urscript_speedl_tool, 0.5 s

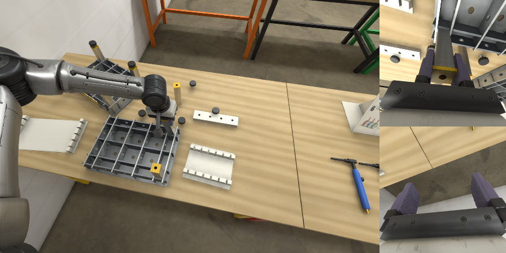R 539 398 53, 0 100 0, 92 0 -39, 94. L -90 540 340, 8 99 6, -98 7 20, 32. Base. Head 23 60. Camera 708, 0 87 50, 100 0 0

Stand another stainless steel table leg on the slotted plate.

speedl(in_tool([0.000, 0.000, 0.000, 0.00, 0.00, 0.00]), a=5) # right
rq_move(0) # right
speedl(in_tool([-0.004, -0.004, 0.013, -0.04, 0.06, 0.00]), a=5) # left
rq_move(255) # left
set_base([0.000, 0.000, 0.000])
set_head([0.00, 0.00])
